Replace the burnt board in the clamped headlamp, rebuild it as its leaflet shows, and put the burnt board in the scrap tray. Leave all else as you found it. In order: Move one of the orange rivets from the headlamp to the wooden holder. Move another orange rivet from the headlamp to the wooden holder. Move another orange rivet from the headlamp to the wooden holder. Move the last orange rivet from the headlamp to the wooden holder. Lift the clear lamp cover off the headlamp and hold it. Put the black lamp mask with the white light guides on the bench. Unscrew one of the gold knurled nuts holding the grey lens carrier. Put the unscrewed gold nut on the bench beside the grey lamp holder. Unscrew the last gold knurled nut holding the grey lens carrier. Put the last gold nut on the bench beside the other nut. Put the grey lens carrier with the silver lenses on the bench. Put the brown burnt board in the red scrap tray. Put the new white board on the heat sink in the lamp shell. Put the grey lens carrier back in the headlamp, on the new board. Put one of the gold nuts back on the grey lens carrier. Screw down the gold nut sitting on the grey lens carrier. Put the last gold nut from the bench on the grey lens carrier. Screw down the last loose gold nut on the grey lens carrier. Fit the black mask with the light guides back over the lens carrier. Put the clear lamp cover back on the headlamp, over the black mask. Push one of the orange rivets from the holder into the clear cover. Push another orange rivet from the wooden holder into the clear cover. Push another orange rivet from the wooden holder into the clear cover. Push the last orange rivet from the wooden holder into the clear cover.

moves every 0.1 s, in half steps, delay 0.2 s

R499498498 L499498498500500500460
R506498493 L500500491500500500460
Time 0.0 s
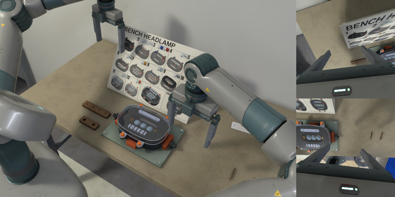C544 R537671385500600500578500437128e582618315 L462661499500600500578500438128e385608464

R518498485500498500500 L502502479500500500460
R539500471500494500500 L507508453500498500460
R567500454500490500500 L512512424500498500460
R587498440500488500500 L517518398500498500475
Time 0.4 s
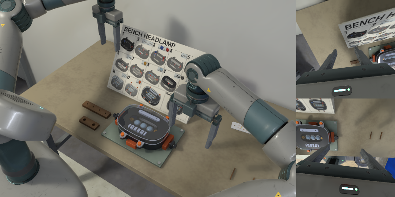C544 R538671384500600500578500438128e583619314 L462662497499600500578500438058e385608464

R597498434500488500500e519530408 L522522380500496500500e493490494
R587498440500490500500 L522526371e499486494
R565498455500492500500 L522528367500496500500e507484492
R539498471499494498500 L522528365497496499500e515486493
